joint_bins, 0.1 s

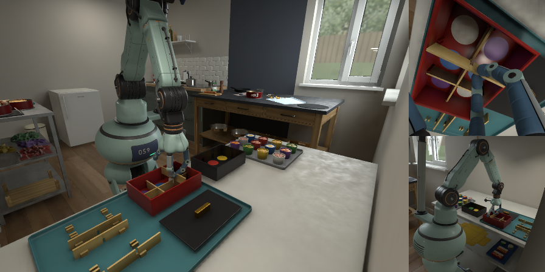R joints 13 27 116 4 30 -17, 403 -98 854, -2 0 -100, 100 1 -2, 70, tips 0 -111 126, 8 5 145, -8 5 145. Torso joints 263. Base. Camera 882 -470 1194, -64 69 -33, 73 68 0

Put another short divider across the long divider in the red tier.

128 130 128 128 126 128 98 128 128 128 128 128 128 128 128 128 128 128 128 128
